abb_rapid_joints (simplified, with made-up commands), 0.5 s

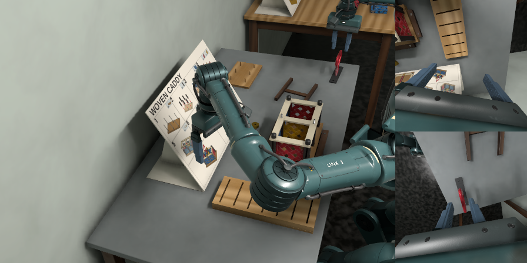R joints 109 59 -105 86 -80 91 -80, 497 -369 134, 0 1 -100, 96 28 1, 36. L joints 130 70 -113 98 105 -103 27, 418 398 215, 0 0 -100, 0 100 0, 110. Torso joints 280. Base. Camera -171 993 954, 57 -52 -63, -72 -69 -8
T_ROB_R: MoveAbsJ [109.2,59.0,-105.2,86.1,-79.9,91.5,-80.3], v10, fine, tool0;
T_ROB_R: g_MoveTo 36.0;
T_ROB_L: MoveAbsJ [130.0,69.9,-112.7,97.9,105.2,-103.2,27.1], v10, fine, tool0;
T_ROB_L: g_MoveTo 110.0;
Set_torso [280.3];
Set_base [0.0,0.0,0.0];

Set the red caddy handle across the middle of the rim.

T_ROB_R: MoveAbsJ [107.1,59.3,-105.5,83.9,-80.9,89.8,-83.9], v50, fine, tool0;
